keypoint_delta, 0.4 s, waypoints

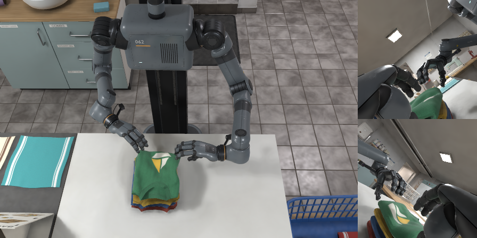R -195 1167 756, 52 71 -47, 52 -70 -48, 60, tips 16 9 123, 27 85 125, 6 85 124, -16 85 121. L -14 1179 715, -76 65 2, 64 76 -2, 60, tips 17 -8 123, 27 -85 125, 6 -85 124, -16 -85 121. Base. Camera 1284, -2 80 60, 100 3 0

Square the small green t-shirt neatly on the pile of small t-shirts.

R516527484503497498498503503t500500500i500500500m500500500r500500500 L474522499497497499502504499t500500500i500500500m500500500r500500500
